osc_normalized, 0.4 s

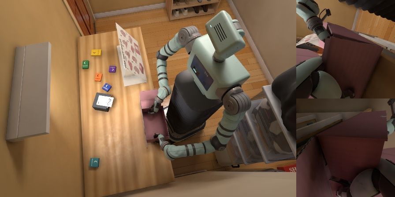R 377 -45 27, 63 -31 -71, 37 93 -7, 0, tips 10 30 104, 17 39 104, 2 41 104. L 428 172 31, 45 -23 -86, 28 95 -11, 10, tips 11 -29 102, 16 -52 104, 4 -53 103. Base. Camera 539 344 1300, -14 -35 -93, -90 43 -2

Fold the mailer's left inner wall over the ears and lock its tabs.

[0.000, 0.000, 0.000, 0.000, 0.000, 0.000, 1.00, 0.000, 0.000, 0.000, 0.000, 0.000, 0.000, 0.000, 0.000, 0.000, -0.011, -0.033, -0.028, -0.100, 0.013, -0.064, 1.00, -0.007, 0.056, 0.027, 0.004, -0.040, 0.014, -0.002, -0.022, 0.009, 0.000, 0.000, 0.000]
